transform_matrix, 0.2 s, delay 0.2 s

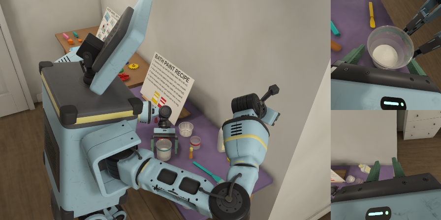R 558 -309 486, 80 16 -58, 21 -98 1, 35. L 358 101 37, -40 -68 -61, -86 51 0, 110. Base. Camera -165 -832 1127, 39 69 -61, 87 -49 0
right matrix: 0.562 0.205 0.801 0.558 0.123 -0.979 0.165 -0.309 0.818 0.006 -0.575 0.486; gripper: 0.035
left matrix: -0.310 -0.862 -0.401 0.358 -0.530 0.506 -0.681 0.101 0.790 0.001 -0.614 0.037; gripper: 0.110
base: 0.000 0.000 0.000

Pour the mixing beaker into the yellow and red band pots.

right matrix: 0.563 0.205 0.801 0.558 0.123 -0.979 0.164 -0.309 0.817 0.006 -0.576 0.486
left matrix: -0.310 -0.862 -0.400 0.358 -0.531 0.506 -0.680 0.101 0.789 0.002 -0.615 0.037; gripper: 0.079
